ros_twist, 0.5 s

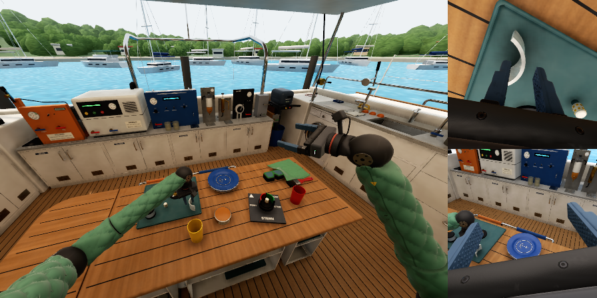R 630 -239 568, 76 63 -16, 65 -72 25, 110. L 735 208 72, 0 0 -100, -49 87 0, 30. Camera 151 -1 812, 84 0 -54, 0 -100 0

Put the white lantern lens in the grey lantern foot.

right_twist: {linear: {x: 0.000, y: 0.000, z: 0.000}, angular: {x: 0.00, y: 0.00, z: 0.00}}
right_gripper: {position: 0.110}
left_twist: {linear: {x: -0.001, y: -0.001, z: -0.035}, angular: {x: 0.00, y: -0.01, z: -0.01}}
left_gripper: {position: 0.030}
